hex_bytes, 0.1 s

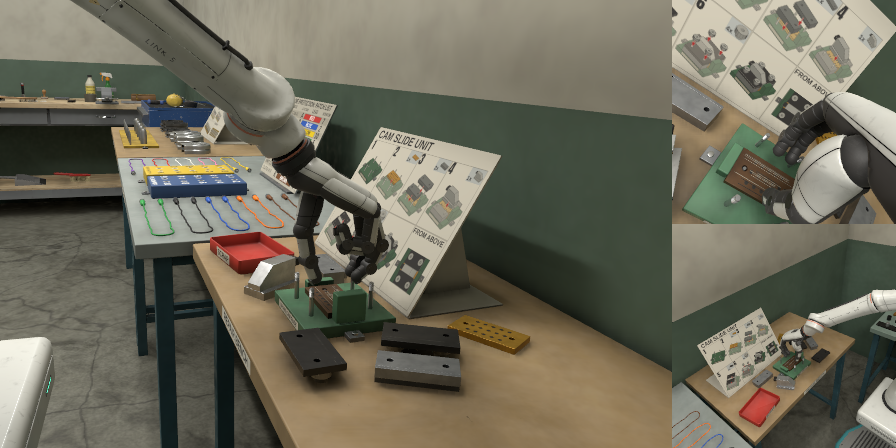R 13 312 870, 0 100 0, 93 0 37, 45, tips 21 33 176, 33 100 178, 9 100 178, -14 57 94, -31 55 85. Base. Camera 389, 1 26 97, 100 -4 0

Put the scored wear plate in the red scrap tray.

7FE80082F800800800AA9800800800800800800800800800800800800800800800800800800
